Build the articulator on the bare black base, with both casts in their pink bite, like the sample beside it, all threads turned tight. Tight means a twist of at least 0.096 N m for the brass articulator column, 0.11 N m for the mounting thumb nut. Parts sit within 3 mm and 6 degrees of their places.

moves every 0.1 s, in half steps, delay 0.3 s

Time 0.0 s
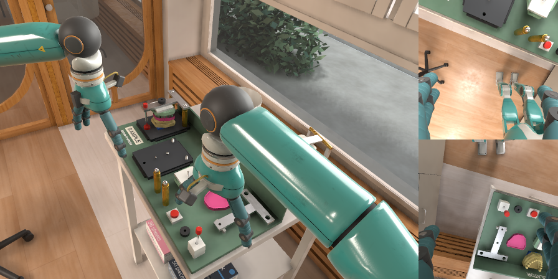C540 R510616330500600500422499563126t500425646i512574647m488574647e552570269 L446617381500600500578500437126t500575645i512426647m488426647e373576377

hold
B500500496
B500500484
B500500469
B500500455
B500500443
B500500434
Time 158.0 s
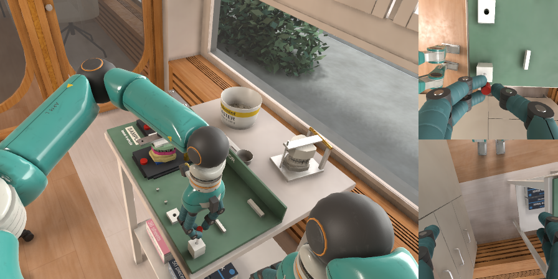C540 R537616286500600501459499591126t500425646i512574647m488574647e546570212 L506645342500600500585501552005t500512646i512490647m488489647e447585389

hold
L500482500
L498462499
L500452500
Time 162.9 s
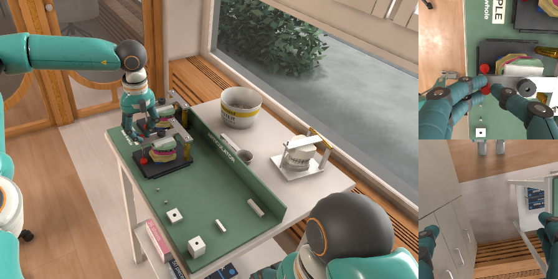C540 R537616286500600501459499591126t500425646i512574647m488574647e546570212 L463639410504600501585496552005t500511646i512490646m488489647e391575384

Lt500498499i500501500m500502499
Lt500501500i500500501m500500501
Lt500502500i500498500m500498500
Lt500503500i500497500m500497500
Lt500504500i500495500m500496500
Lt500505500i500494500m500494500
Li500495500
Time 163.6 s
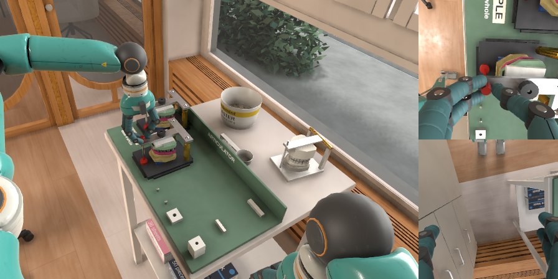C540 R537616286500600501459499591126t500425646i512574647m488574647e546570212 L463640410504600501585496552007t500513646i512490647m488488647e391575384

hold
Lm500499500
hold
L500490500
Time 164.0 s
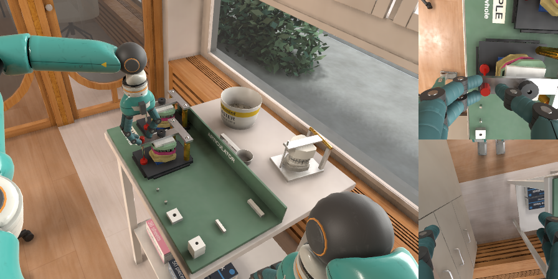C540 R537616286500600501459499591126t500425646i512574647m488574647e546570212 L463640410504600501585496552018t500518646i512484647m488483647e391575384

L500472500
L493456496t500508500i500492500m500492500
L481448489t500517500i500483500m500484500
L468444479t500517500i500483500m500484500
L457440471
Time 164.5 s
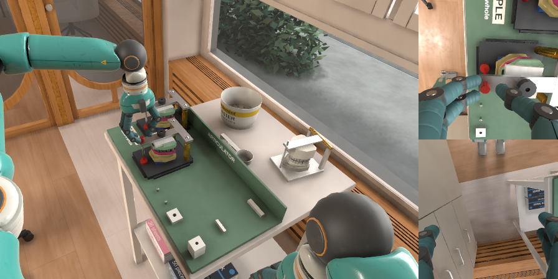C540 R537616286500600501459499591126t500425646i512574647m488574647e546570212 L463637410504600502585496552019t500518646i512483647m488482647e391575384

L457444471e460500478
L464458478
L478476487
L491490495
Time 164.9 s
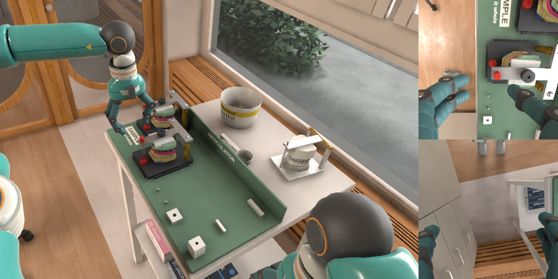C540 R537616286500600501459499591126t500425646i512574647m488574647e546570212 L457625406504600502585496552052t500535646i512466647m488467647e384573380

hold
hold
hold
hold
